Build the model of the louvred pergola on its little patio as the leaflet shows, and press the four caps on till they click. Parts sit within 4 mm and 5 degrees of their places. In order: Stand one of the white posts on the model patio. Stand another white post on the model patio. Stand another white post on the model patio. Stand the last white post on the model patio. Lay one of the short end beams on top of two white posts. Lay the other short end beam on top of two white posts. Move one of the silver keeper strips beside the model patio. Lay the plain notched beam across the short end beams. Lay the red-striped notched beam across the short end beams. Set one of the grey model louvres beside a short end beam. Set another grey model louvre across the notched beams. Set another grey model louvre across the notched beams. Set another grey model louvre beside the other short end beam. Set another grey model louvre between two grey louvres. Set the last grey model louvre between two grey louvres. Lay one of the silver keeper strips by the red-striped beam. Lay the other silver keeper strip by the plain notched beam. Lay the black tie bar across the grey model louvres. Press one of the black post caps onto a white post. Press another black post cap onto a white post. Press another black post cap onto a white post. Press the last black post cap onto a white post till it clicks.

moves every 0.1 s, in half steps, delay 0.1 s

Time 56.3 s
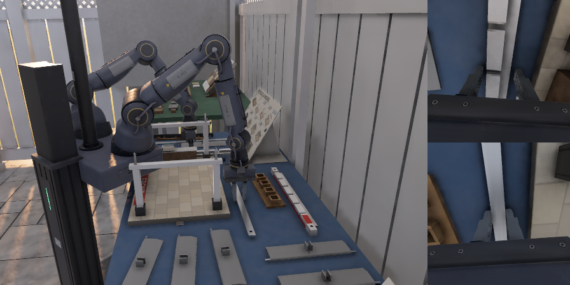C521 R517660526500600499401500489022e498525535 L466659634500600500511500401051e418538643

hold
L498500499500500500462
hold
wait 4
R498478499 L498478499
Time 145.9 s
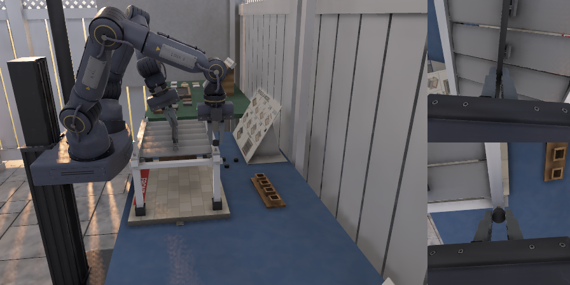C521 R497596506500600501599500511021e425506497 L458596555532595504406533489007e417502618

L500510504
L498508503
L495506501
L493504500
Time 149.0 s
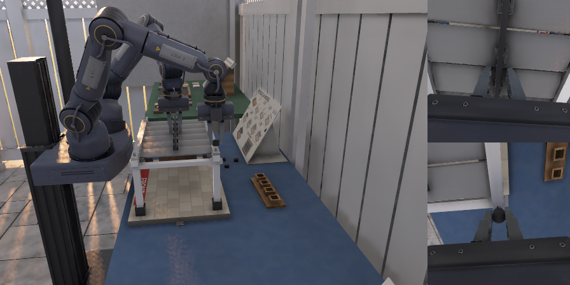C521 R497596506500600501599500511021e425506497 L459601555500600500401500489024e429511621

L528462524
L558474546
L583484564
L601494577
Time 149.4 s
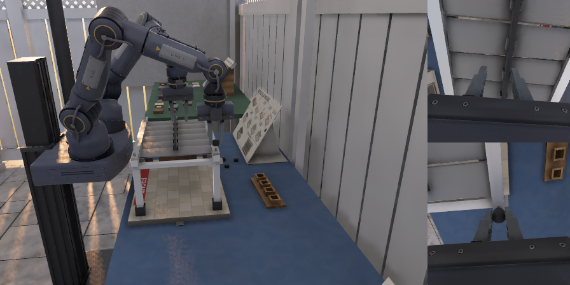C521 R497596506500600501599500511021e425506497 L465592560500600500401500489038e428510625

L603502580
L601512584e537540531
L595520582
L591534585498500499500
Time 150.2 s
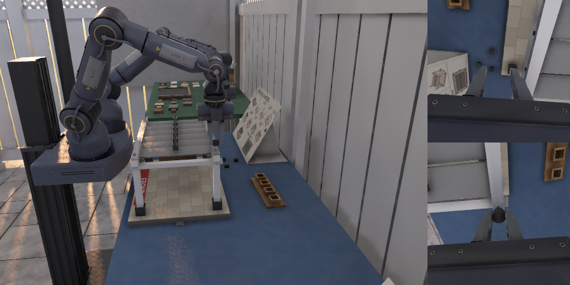C521 R497596506500600500599500511021e425506497 L505602592499600499401499489038e442526636

L540602566
L534608560
L530610555
L524608549
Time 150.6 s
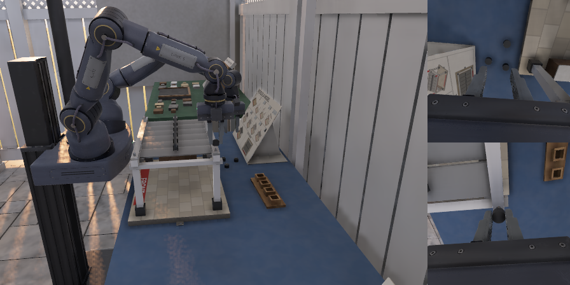C521 R497596506500600500599500511021e425506497 L514624606500600499401499489038e448539640

L519602542
L512582530
L506558517
L502528508
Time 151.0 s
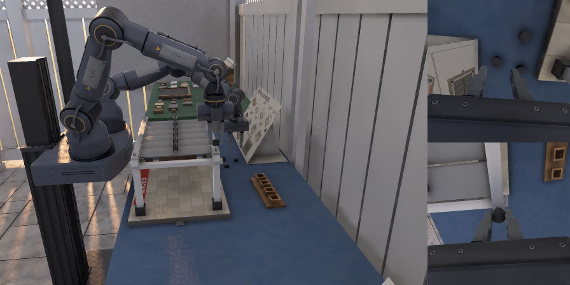C521 R497596506500600500599500511021e425506497 L519645615500600499401499489038e453552642

hold
hold
hold
hold
hold
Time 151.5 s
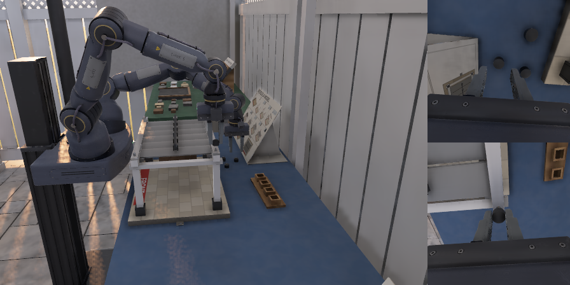C521 R497596506500600500599500511021e425506497 L519648616500600500401500489038e454555642

L497498498
hold
hold
hold
R498508503498498499500 L499524502
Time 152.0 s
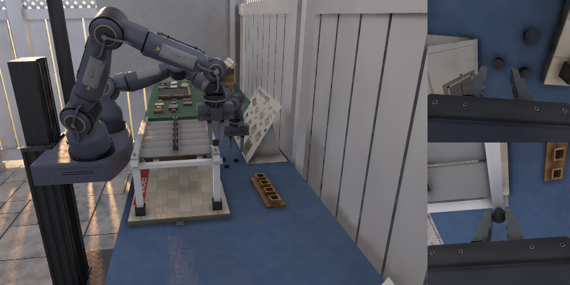C521 R497596506500600500599500511021e425506497 L519648615500600500401500489038e454555642

R498518503 L500548504
R498522503 L498556503502500501500
R497522501 L499542502503500499462
R496520500 L498524499501500498500
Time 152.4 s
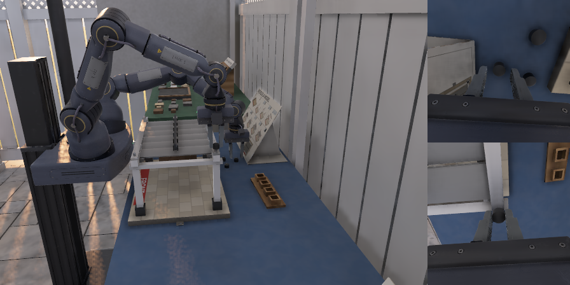C521 R497600507500600500599500512021e426507497 L520657616499600500401500489038e455560641

R497520501 L497510501
R497516501
hold
hold
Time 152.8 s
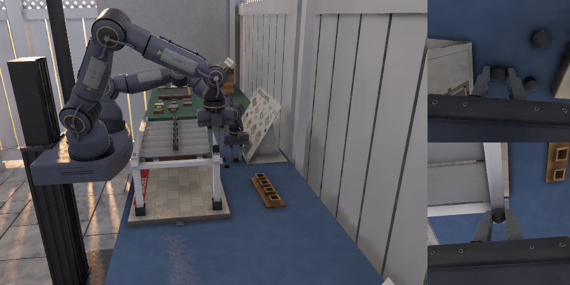C521 R497601507501600500599499512021e427507497 L519660616500600500401500489021e455562640

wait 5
L500500500
hold
L500500500
hold
hold
R496504500
R496496500
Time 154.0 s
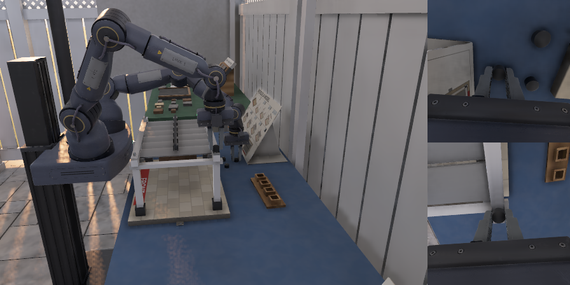C521 R497601507501600500599499512021e427507497 L520660616500600500401500489021e456562640

R497492501
hold
hold
R497494501499500502517
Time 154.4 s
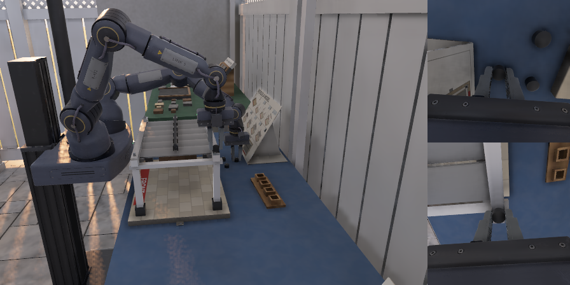C521 R497601506500600500599500512021e426507497 L520660616500600501401500489021e455562640

R497496501
hold
hold
hold
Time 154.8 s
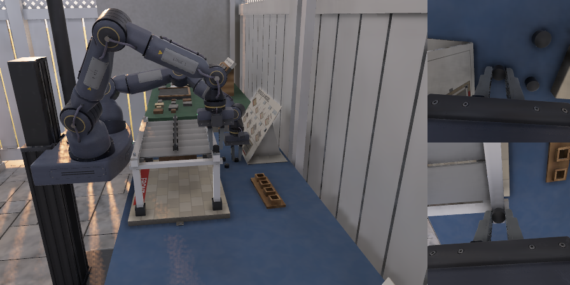C521 R497601506500600500599500512028e427507497 L520660616500600500401500489021e455562640

hold
hold
hold
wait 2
R497474501 L497476501e499496509
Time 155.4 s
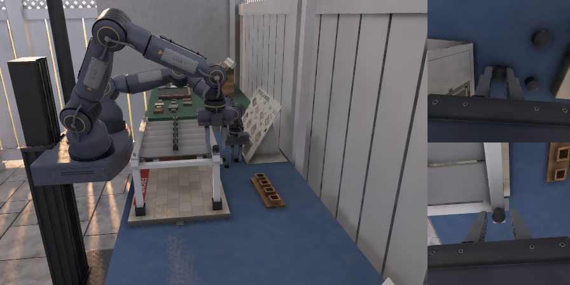C521 R497600506499600499599501512038e427507497 L520660616500600500401500489021e455562640

R500454504 L497452501e494476510
R508454530499504497500 L496428502
R518478560500506500500 L493418500
R533500594500510500500 L485392498
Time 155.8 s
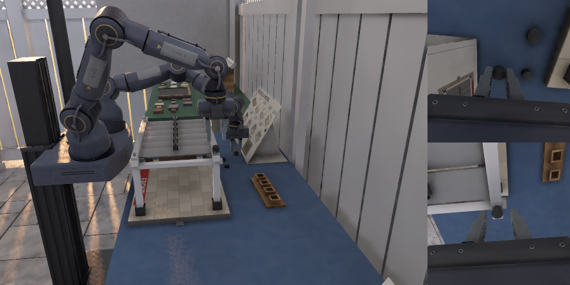C521 R498594510500600499599500511038e425506498 L519649616501600501401501489021e454557642

R542516618500510500500 L472376497
R541528631500510500500 L458368496
R538538632 L448368494
R533554629 L438370491
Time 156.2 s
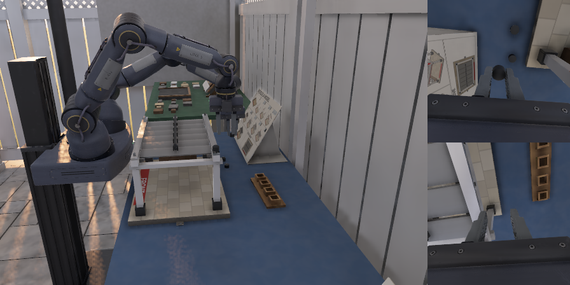C521 R507597533499600499600501504038e436510507 L513625615501600501401501489021e448539645

R528566624 L429374490e438418521
R521576617501496498500 L417386490
R517584612501494498500 L406398490
R511588611501494498500 L388418485
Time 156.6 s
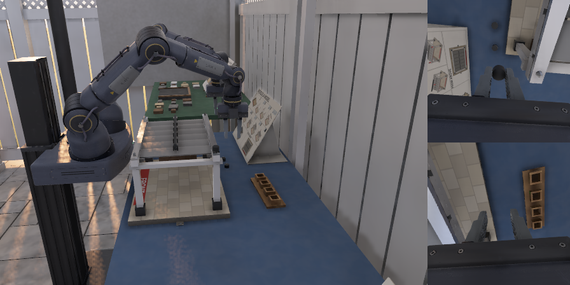C521 R513612559499600499600501505038e449520522 L499600613501600501401501489021e434521649

R504590610501494498500 L373440483
R491590609501494498500 L364464482
R480588604 L362482481
R473588600501496498500 L359496479
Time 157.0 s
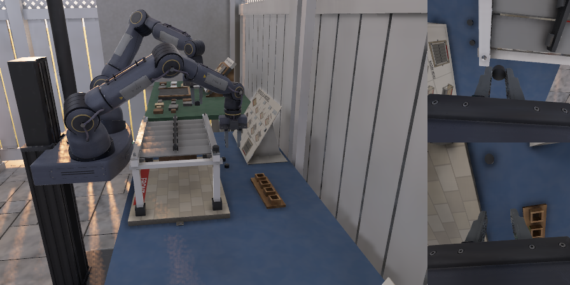C521 R513630581499600499600501509038e457534538 L473589610501600501401501489021e415506653

R473580589501496498500 L357504478
R476566567 L357510478
R482550543503498499500 L357512478
R490528520 L364516477
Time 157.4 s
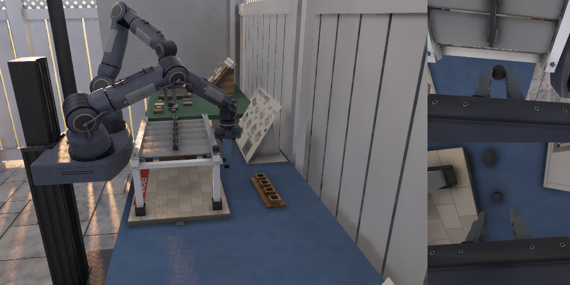C521 R508646598500600499599500511038e459546552 L445590607501600501401501489021e395498654

L378520478
L405526483
L439524489
L469516493
